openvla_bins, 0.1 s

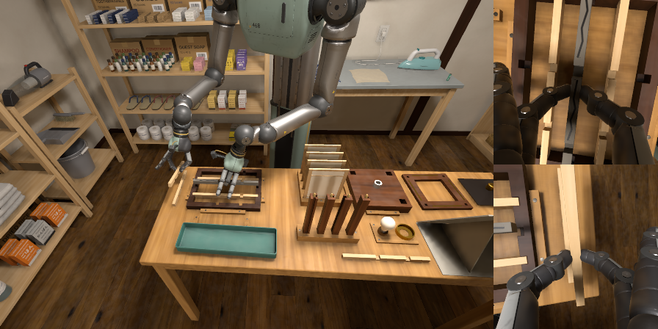R -296 17 1033, -16 92 36, -99 -16 -3, 5, tips 0 -12 144, 23 84 143, 0 11 146, -23 81 144. L -87 67 999, -34 74 58, 3 -61 79, 5, tips 0 12 144, 23 -84 143, 0 -11 146, -23 -84 143. Base. Camera 794, -4 -73 -69

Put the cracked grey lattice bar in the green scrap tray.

128 128 128 128 128 128 0 128 128 128 128 128 128 128 128 128 128 128 128 128 134 116 128 128 128 0 128 128 128 128 128 128 128 128 128 128 128 128 128 128 128
